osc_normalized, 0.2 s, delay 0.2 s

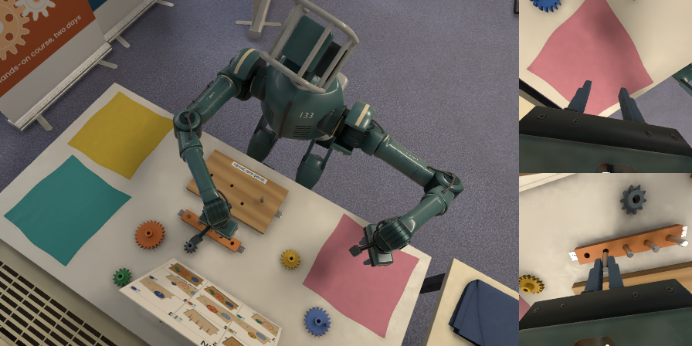R 546 1 879, 0 1 -100, 0 -100 -1, 11. L 382 427 955, 1 -1 -100, -81 -58 0, 50. Base. Camera 763 208 1955, -39 -17 -90, -51 86 6

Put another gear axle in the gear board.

[-0.112, -0.005, 0.089, 0.000, 0.000, 0.000, 1.00, 0.000, 0.000, 0.000, 0.000, 0.000, 0.000, 0.09, 0.000, 0.000, 0.000]
